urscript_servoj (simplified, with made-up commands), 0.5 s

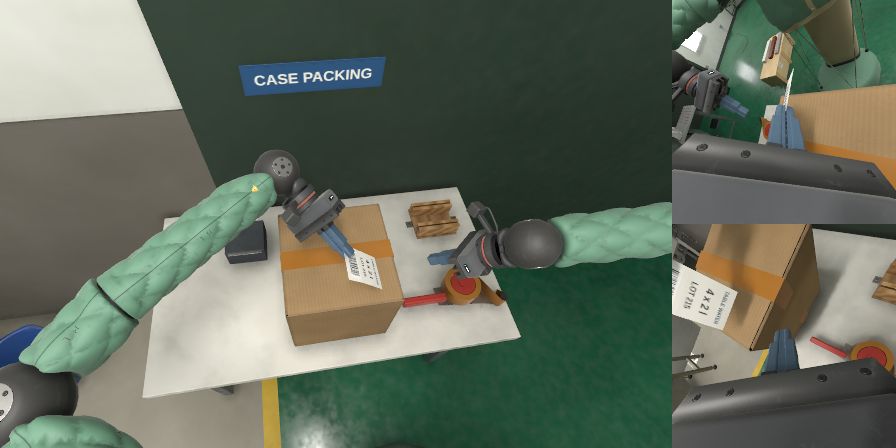R joints 116 53 -113 136 78 -46 -120, 615 -78 335, 37 49 -79, 55 -80 -23, 0. L joints 95 47 -91 102 -28 89 -148, 649 118 390, -68 -52 -52, 5 67 -74, 0. Torso joints 626. Camera 344 235 1014, 51 -15 -85, -24 -97 3
right: servoj([2.0319, 0.9184, -1.9657, 2.3656, 1.3564, -0.7951, -2.0998])
right: rq_move(255)
left: servoj([1.6565, 0.8245, -1.5914, 1.7844, -0.4873, 1.5502, -2.5759])
left: rq_move(254)
set_torso([0.626])

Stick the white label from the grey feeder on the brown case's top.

right: servoj([2.0192, 0.8276, -1.9551, 2.3470, 1.3174, -0.7094, -2.3756])
left: servoj([1.6073, 0.8866, -1.6197, 1.7767, -0.5315, 1.5920, -2.6648])
set_torso([0.625])
